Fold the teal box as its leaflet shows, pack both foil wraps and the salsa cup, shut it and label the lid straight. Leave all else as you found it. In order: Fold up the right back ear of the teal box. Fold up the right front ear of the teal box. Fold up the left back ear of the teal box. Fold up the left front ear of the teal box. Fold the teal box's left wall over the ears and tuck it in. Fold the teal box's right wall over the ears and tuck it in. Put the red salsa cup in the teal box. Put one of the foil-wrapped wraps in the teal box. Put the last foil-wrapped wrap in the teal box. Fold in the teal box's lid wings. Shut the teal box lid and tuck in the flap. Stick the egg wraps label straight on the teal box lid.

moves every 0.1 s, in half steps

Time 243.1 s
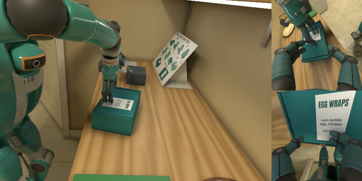C527 R480592421504597523486523404070t500456644i512542646m488543646e454512340 L476575444508558419418549528060t500539646i512462646m488462647e419546545

R500474492t500496501i500507502m500507501 L503488514t500510500i500490500m500490500e493504505
R492460471506496497500t500490501i500514501m500511500 L504484517t500512500i500488500m500488500e492508503
R481460444505490491500t500491501i500509500m500508501 L501486514e493510502
R473466420507488490500i500504499 L501486514e493508502
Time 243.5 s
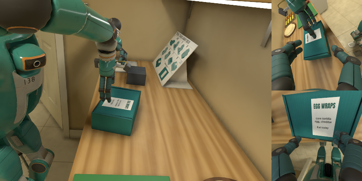C527 R478584412507596526491526404089t500447645i512554647m488553647e451508331 L476572447508558419418550528082t500550646i512451647m488451647e418546546

R467476407507486490500 L501492514e494510503
R466476404507486487500 L503488514e496508502
R466474404505486486500 L502488515e496508502
R466472404504486487500 L502486515e494508500
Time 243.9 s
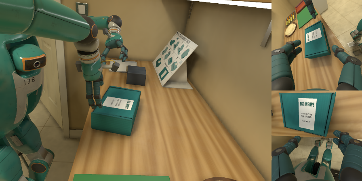C527 R471578391514594532504531405090t500446645i512553646m488553647e437505308 L477569451508558419418550528084t500551646i512450646m488450647e416548546

R466478401504486487500 L503490514e497508500
R466476401504486487500 L503492508e497504500
R466478401504486487500
R468474402505486486500 L500500500
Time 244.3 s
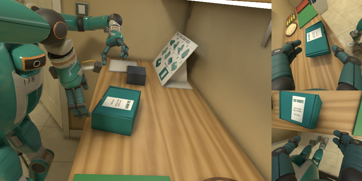C527 R463572369521591537518534408090t500446645i512553646m488553647e414506289 L477568452508558419418550528084t500551646i512450646m488450647e416549546

R469478409504488487500
R481486444501492493500
R495496482
hold
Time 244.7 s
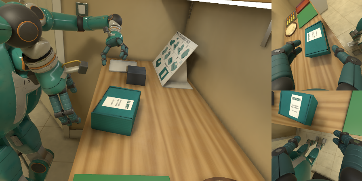C527 R460570359523589539524534409090t500446645i512553646m488553647e397508281 L477568452508558419418550528084t500551646i512450646m488450647e416549546

hold
hold
hold
R500500500 L499500499
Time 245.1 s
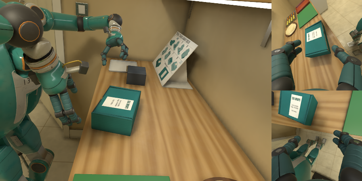C527 R460570359523589539524534409090t500446645i512553646m488553647e397508282 L477568452508558419418550528084t500551646i512450646m488450647e416549546

R500500500 L499500499
hold
hold
hold
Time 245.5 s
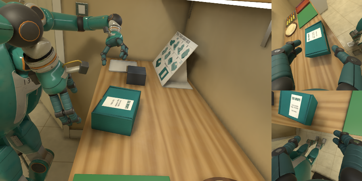C527 R460570359523589539524534409090t500446645i512553646m488553647e397508281 L477568452508558419418550528084t500551646i512450646m488450647e416549546

hold
hold
hold
hold
